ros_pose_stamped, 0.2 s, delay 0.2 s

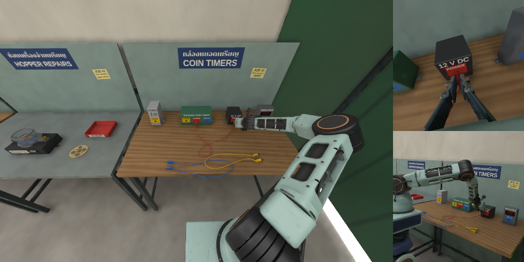R 744 -182 60, 77 0 -64, 0 -100 0, 11. Base. Camera 2 133 706, 71 -1 -70, -2 -100 0
pose: {position: {x: 0.7435, y: -0.1822, z: 0.0605}, orientation: {x: 0.906, y: 0.000, z: 0.423, w: 0.002}}
gripper: {position: 0.0113}
base: {forward: 0.0000, left: 0.0000, turn_left: 0.000}

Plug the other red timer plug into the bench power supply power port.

pose: {position: {x: 0.7567, y: -0.1825, z: 0.0607}, orientation: {x: 0.906, y: -0.001, z: 0.423, w: 0.003}}
gripper: {position: 0.0004}
